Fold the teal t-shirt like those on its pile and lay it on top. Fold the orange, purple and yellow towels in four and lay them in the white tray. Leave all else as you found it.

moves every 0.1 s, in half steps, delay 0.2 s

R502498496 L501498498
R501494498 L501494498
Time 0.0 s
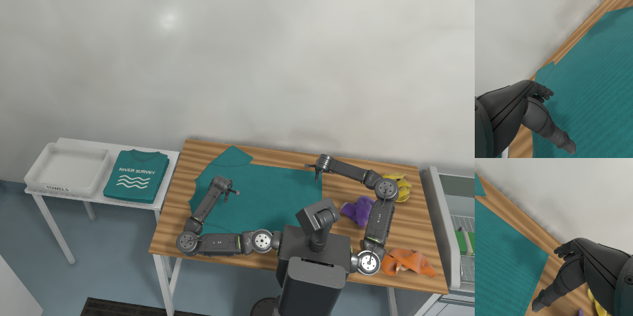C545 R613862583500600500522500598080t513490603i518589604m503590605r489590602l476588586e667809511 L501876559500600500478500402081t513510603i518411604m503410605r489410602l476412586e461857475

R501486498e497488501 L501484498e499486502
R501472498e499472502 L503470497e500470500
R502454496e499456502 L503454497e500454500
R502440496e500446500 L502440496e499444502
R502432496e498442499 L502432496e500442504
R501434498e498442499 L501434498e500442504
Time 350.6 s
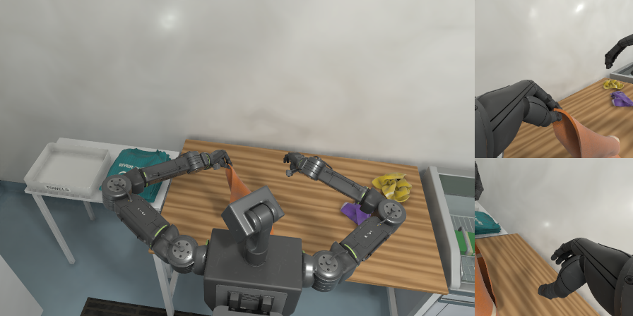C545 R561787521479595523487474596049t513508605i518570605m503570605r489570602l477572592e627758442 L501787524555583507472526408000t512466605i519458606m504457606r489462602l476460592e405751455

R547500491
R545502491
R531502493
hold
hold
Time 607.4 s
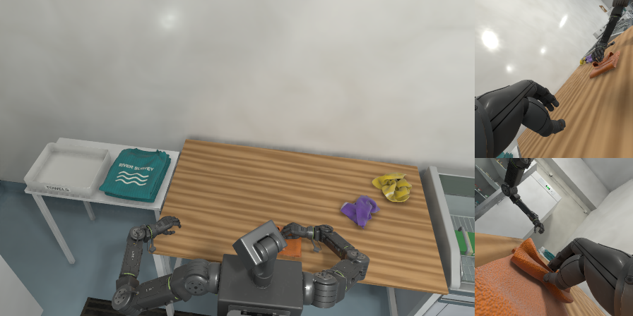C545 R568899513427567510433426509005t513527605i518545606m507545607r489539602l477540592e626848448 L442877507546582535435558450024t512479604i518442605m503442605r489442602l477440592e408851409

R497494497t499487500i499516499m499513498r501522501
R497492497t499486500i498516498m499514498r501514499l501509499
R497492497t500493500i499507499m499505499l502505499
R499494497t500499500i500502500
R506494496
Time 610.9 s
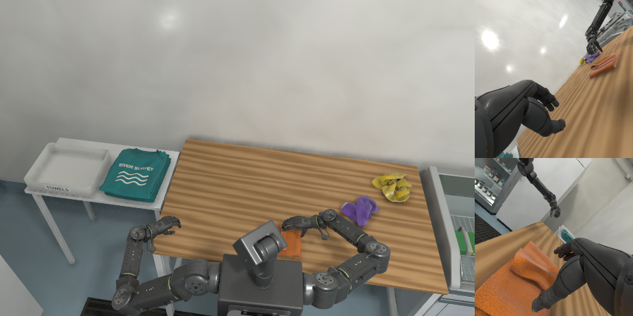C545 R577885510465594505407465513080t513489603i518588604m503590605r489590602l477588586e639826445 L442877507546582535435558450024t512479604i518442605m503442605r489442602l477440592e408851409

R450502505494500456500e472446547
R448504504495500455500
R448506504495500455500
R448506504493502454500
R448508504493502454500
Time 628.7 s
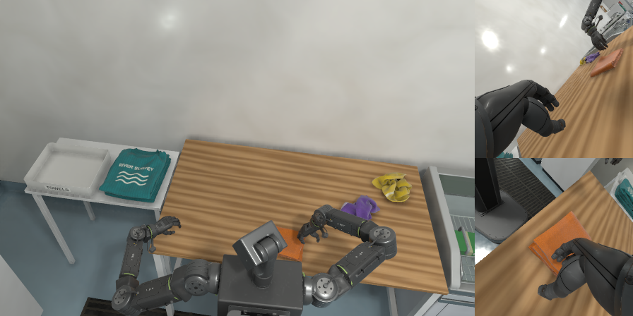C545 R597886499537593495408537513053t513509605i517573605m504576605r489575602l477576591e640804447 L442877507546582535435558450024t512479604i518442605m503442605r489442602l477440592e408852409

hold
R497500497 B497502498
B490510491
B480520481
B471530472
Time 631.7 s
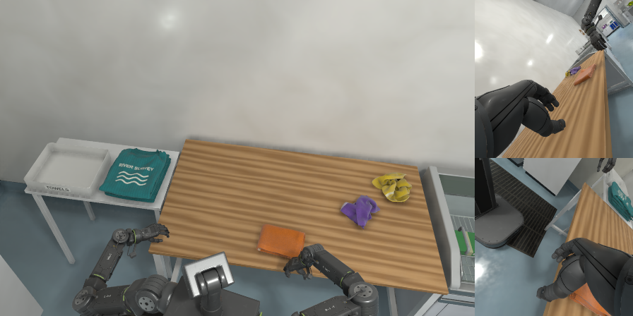C545 R574885455527596491410528534058t513504605i518575605m503575605r489575602l476577591e610805390 L430877495553582524426558466024t512479604i518442605m503442605r489442602l477440592e374851405

R372428631560530575500e485534535
R389410651564548576500e481542540
R423402665563568572500e479552539
R469410667554586562500
R516436654538602550500e477566534
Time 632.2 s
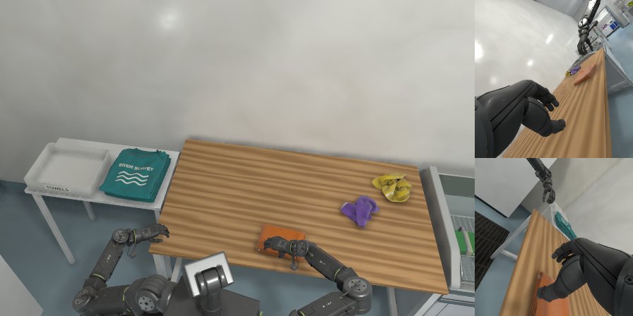C545 R549872480481595526418470549058t513504605i518575605m503575605r489575602l476577591e607808396 L430878495553582524426558466024t512479604i518442605m503442605r489442602l477440592e374851405

R554476626515612537500e477568529
R579524587488614523500e476570527
R584568542462606512500e471570527
R572600500441590506500e474560522
R550614462429572503500e474550520
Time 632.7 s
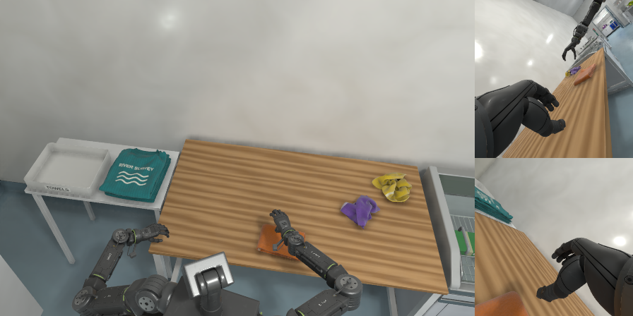C545 R556864509487583555480444580058t513504605i517575605m503575605r489575602l476577591e603818403 L430878495553582524426558466024t512479604i518442605m503442605r489442602l477440592e374851405

R526612437425554503500e474544520
R506594429429536503500e478536517
R494572432442522504500e482528512
R489548448458512502500e488516508
Re491510507
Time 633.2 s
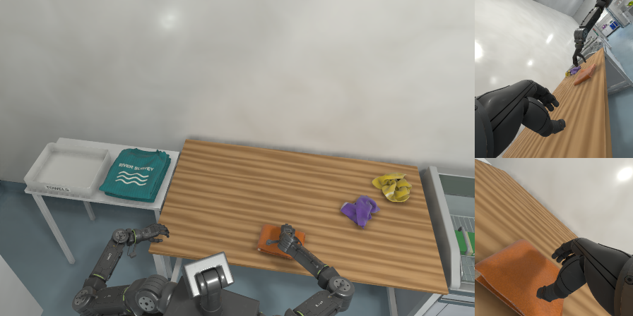C545 R565885500500599514520486597058t513504605i517575605m503575605r489575602l476577591e598828407 L430878495553582524426558466024t512479604i518442605m503442605r489442602l477440592e374851405

R495512485
hold
hold
hold
hold
hold
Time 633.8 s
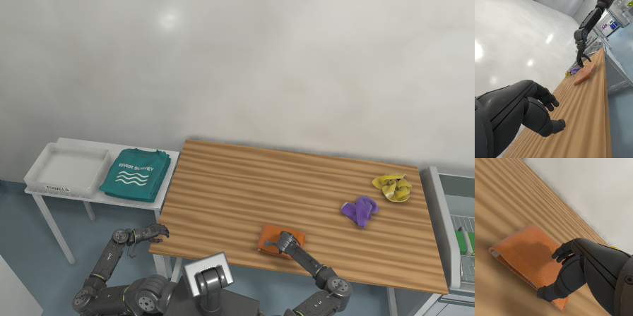C545 R564890495500600500524500597058t513504605i517575605m503575605r489575602l476577591e597831408 L430878495553582524426558466024t512479604i518442605m503442605r489442602l477440592e374851405

hold
R495500496
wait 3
R495514496
R495526496
R493534497
R493536497
R493536497
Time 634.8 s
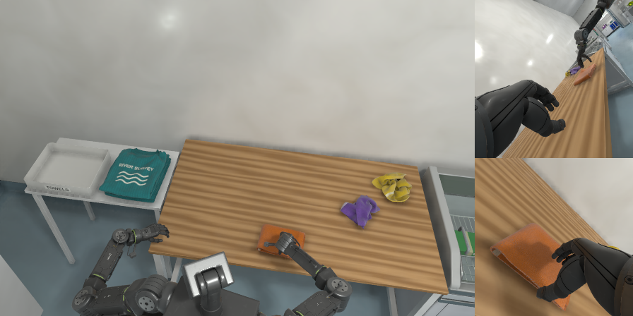C545 R564891494500600500524500597058t513504605i517575605m503575605r489575602l476577591e597831408 L430878495553582524426558466024t512479604i518442605m503442605r489442602l477440592e374851405

R493536497
R494530498
R495522496
R495518496
R497514497
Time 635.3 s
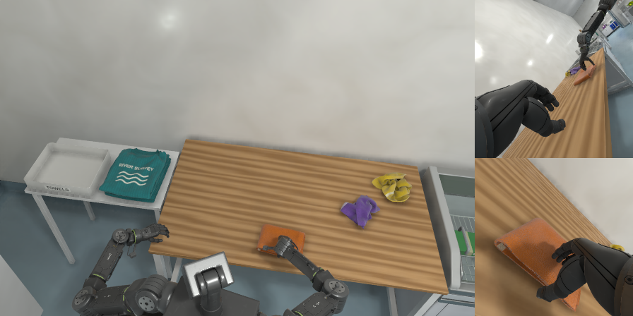C545 R563898494500600500524500597058t513504605i517575605m503575605r489575602l476577591e595835408 L430878495553582524426558466024t512479604i518442605m503442605r489442602l477440592e374851405

R496514498
R496512498
hold
hold
R497502497
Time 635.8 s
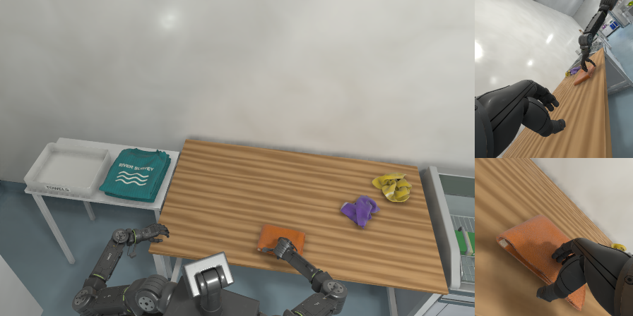C545 R563901494500600500524500597058t513504605i517575605m503575605r489575602l476577591e594837408 L430878495553582524426558466024t512479604i518442605m503442605r489442602l477440592e374851405

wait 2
R495502487
R495502476502498501500
R494502467503498499500
R494502463504496500500m500499500
R492502462505496498500e515500480
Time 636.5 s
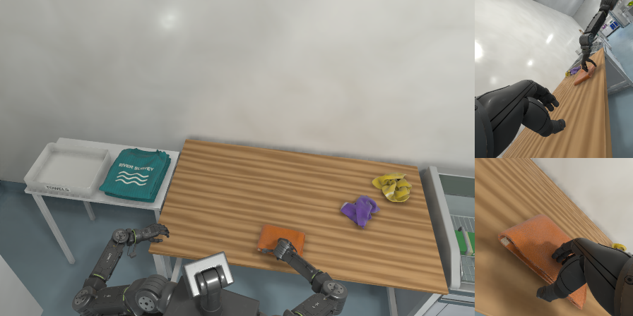C545 R562902493500600501524499597058t513504605i517575605m503576605r489575602l476577591e595837407 L430878495553582524426558466024t512479604i518442605m503442605r489442602l477440592e374851405

R491502464e516498478
R491504464503496499500e515498480
R493504465504496500500
R494504463504496500500
R494504463505496498500
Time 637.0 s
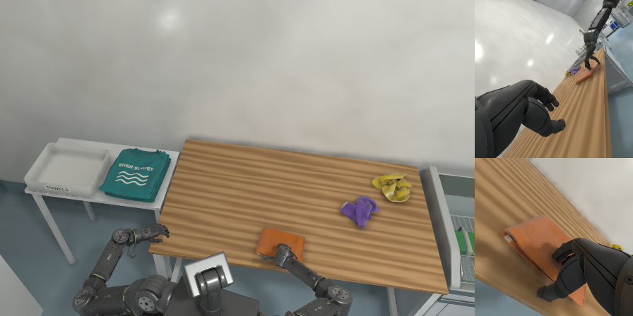C545 R561902486501600504521496598059t513504605i517575605m503576605r489575602l476577591e598837402 L430878495553582524426558466024t512479604i518442605m503442605r489442602l477440592e374851405

R495504465510496498500
R494506467512496496500
R493508469517496496500m500498500
R495508470519496497500
R493510469519496497500
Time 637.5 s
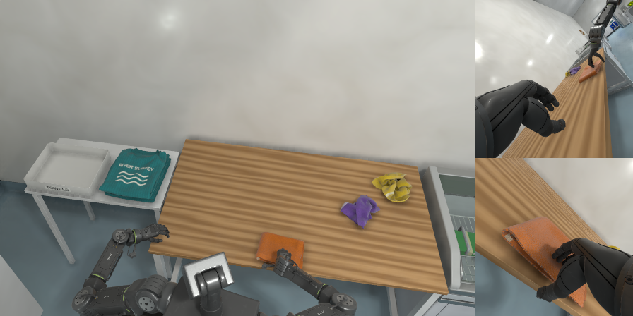C545 R561903479502600510519490598059t513504605i517575605m503576605r489575602l476577591e601839396 L430878495553582524426558466024t512479604i518442605m503442605r489442602l477440592e374851405

R495508470520496498500
R496508474521498496500
R495508476523498497500m500499500
R494510478524498495500
R494510478524498495500e501516472
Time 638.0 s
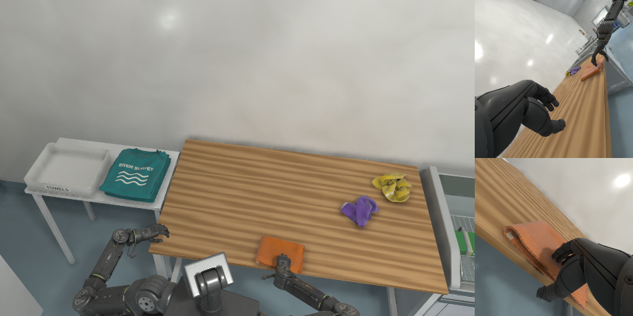C545 R560904474503597523516476596058t513504605i517575605m503575605r489575602l476577591e603842388 L430878495553582524426558466024t512479604i518442605m503442605r489442602l477440592e374851405

R494512478524498495500
R494512478523498497500
R496512479525498497500
R495510481523498497500
R495506485517498496500
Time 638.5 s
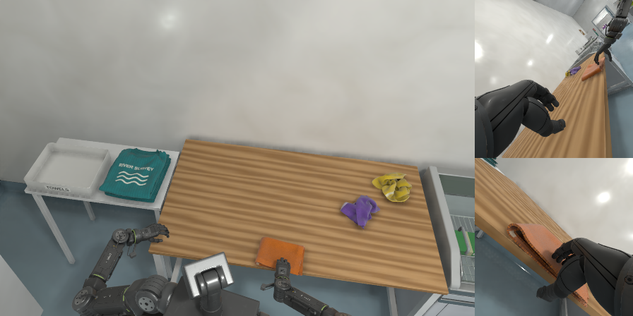C545 R560905471506592539514460591058t513504605i517575605m503575605r489575602l476577591e603847381 L430878495553582524426558466024t512479604i518442605m503442605r489442602l477440592e374851405

hold
R497502497504500500500
Rm500499500
Rm500500501
Rm500500501
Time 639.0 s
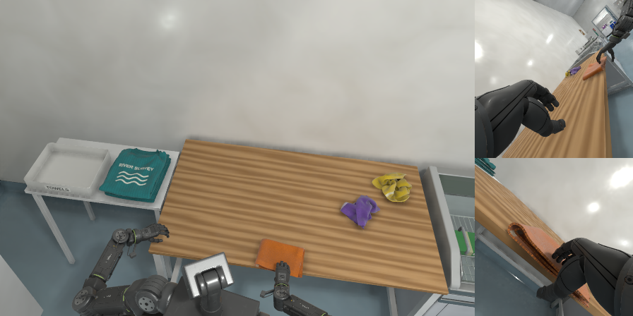C545 R560906469507587549512450586058t513504605i517575605m503575605r489575602l476577591e602849378 L430878495553582524426558466024t512479604i518442605m503442605r489442602l477440592e374851406

R497496501m501500500
R498488506m500500499
R499486513
R499490517
R500496522
R501500524
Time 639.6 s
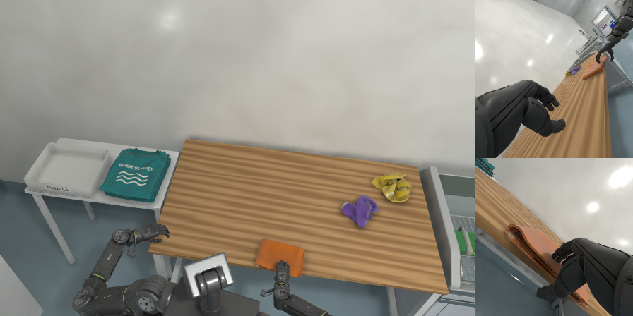C545 R560905469507587549512450586058t513504605i517575605m504575605r489575602l476577591e602849378 L430878495553582524426558466024t512479604i518442605m503442605r489442602l477440592e374851406

R500504520
R500508511
R498512504
R497512501
R496512498
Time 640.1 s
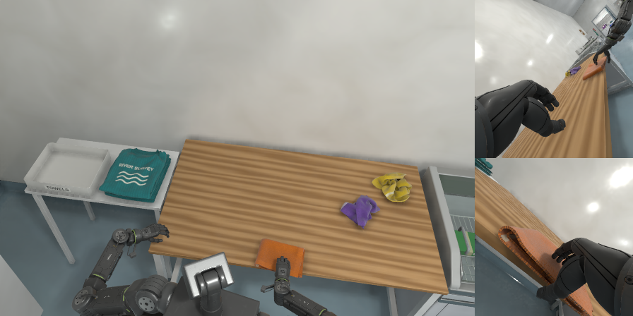C545 R560905474507587549512450586058t513504605i517575605m503575605r489575602l476577591e602850380 L430878495553582524426558466024t512479604i518442605m503442605r489442602l477440592e374851405

hold
hold
hold
hold
R497502492503500499500
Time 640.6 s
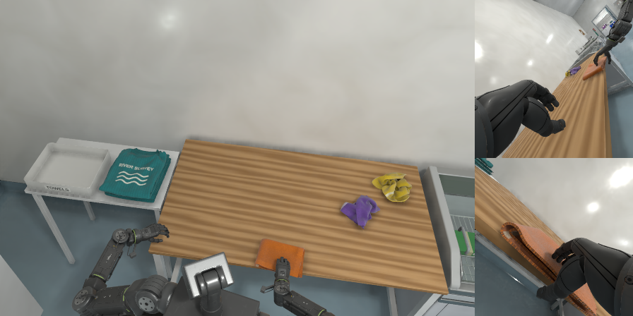C545 R560907474507587549512450586058t513504605i517575605m503575605r489575602l476577591e601851380 L430878495553582524426558466024t512479604i518442605m503442605r489442602l477440592e374851405

R495504485507500499500
R495504481510500498500m500500501
R495506476512500498500e499504487
R495506476512500498500
R494506478514500497500
R495508485517500496500
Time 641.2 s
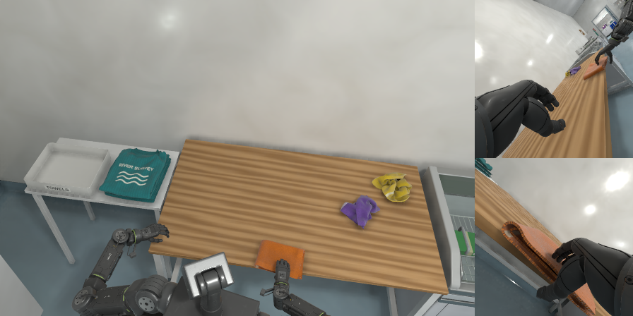C545 R560907472508584553512446583059t513504605i517576605m503576606r489575602l476577591e601852378 L430878495553582524426558466024t512479604i518442605m503442605r489442602l477440592e374851405

R497508492520500498500
R497508497523500497500i501499500m500498499
R498508499523500497500
R497510501523500497500
R497508501523500497500
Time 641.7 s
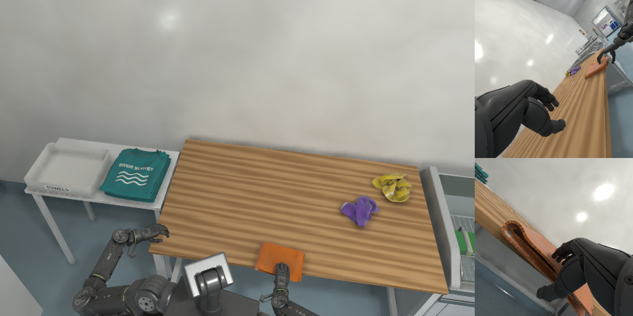C545 R560908469509577563511436576059t513504605i518575605m503576606r489575602l476577591e599854375 L430878495553582524426558466024t512479604i518442605m503442605r489442602l477440592e374851406

R497508501526500496500
R497508501523500497500
R498508499517500496500i499499500
hold
R496502498i499499501
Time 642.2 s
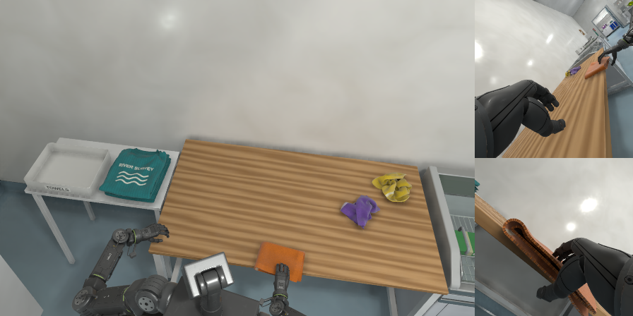C545 R560909470511565575509424564058t513504605i518575605m503575605r489575602l476577591e596859375 L430878495553582524426558466024t512479604i518442605m503442605r489442602l477440592e374851406

hold
hold
hold
R497500501t500504500i500498500m500495501r500495500l500492501
R497498501i500499499m500495500
R498494504m500495500
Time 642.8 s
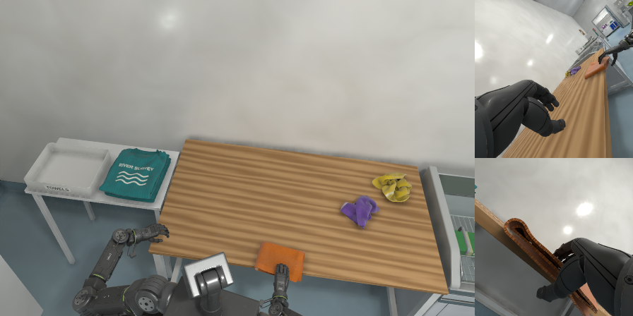C545 R560910470511562578509421561058t513504605i517575606m503575605r489575602l476577591e595860375 L430878495553582524426558466024t512479604i518442605m503442605r489442602l477440592e374851406

R498494504t500504500i500498500m500495500r500495500l500495500
R498494504t500504500i500495500m500495500r500495500l500495500
R498494504m500495500r500495500l501495500
R498492504t500504500i500496500m500495500r500495500l500495500
Rt500504500i500495500m500495500r500495500l500495500
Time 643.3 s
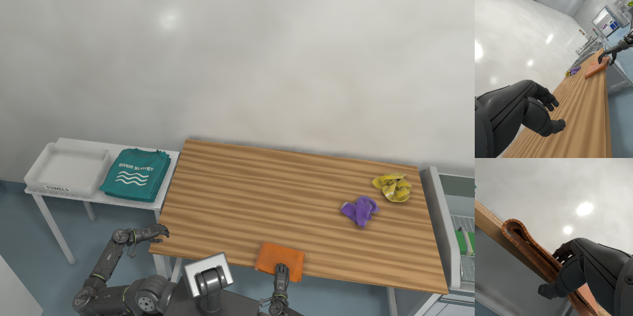C545 R560909471511562578509422561048t513509605i517572606m503569605r489569602l476566592e595860375 L430878495553582524426558466024t512479604i518442605m503442605r489442602l477440592e374851406

R497492503t500504500i500495500m500495500r500494500l500495500
R497494503t500504500i500495500m500494500r500494500l500495500
R498492504t500505500i500495500m500494500r500494500l500495500
R498494504t500505500i500495500m500494500r500494500l500495500
R498494504t500505500i500495500m500494500r500494499l500495500
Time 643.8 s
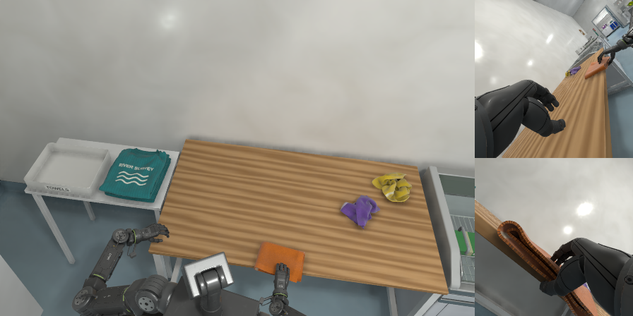C545 R560907472511562578508422561037t513515605i517565605m503563606r489562603l477559592e595859375 L430878495553582524426558466024t512479604i518442605m503442605r489442602l477440592e374851406

R497494501t500505500i500494500m500494500r500494499l500495500
R497494501t500505500i500494500m500494500r500494499l500495500
R497494501t500506500i500494500m500493499r500495500l501495500
R497496501t500506500i500494500m500493499r500495500l501494500
Rt500506500i500494500m500493499r500495500l500495500
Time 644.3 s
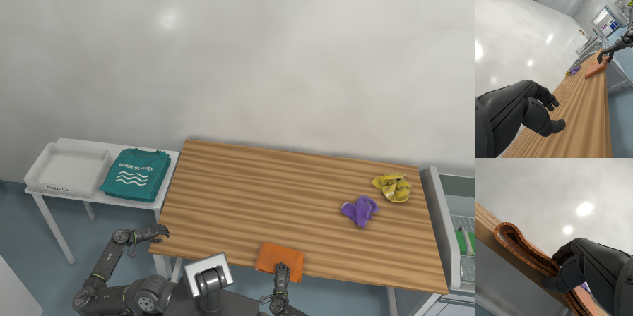C545 R560906473511562578509422561023t513521605i517557606m503556606r489554602l476551592e596859375 L430878495553582524426558466024t512479604i518442605m503442605r489442602l477440592e374851406

Rt500506499i500493499m500493499r500495500l500495500
R498500499t500507499i500493499m500493499r500495500l500495500
Rt500508499i500492499m500492499r500494500l500495500
Rt500502499m501492498r500494499
Ri500492499m501497498r501493499
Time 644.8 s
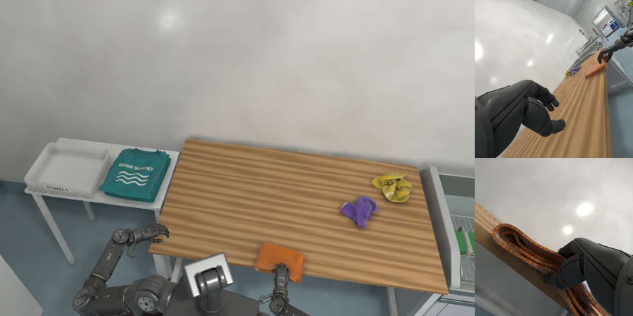C545 R560905473511562578509422561012t513526605i517551606m503550607r489548603l477544592e596859375 L430878495553582524426558466024t512479604i518442605m503442605r489442602l477440592e374851406

Rt501512497i500493498m501494497l501500500
Rt502526492i499487495m501491496
Rt504536484i499482491m501488494r501494497
Rt504536482i499480490r501493497
Rm500487493
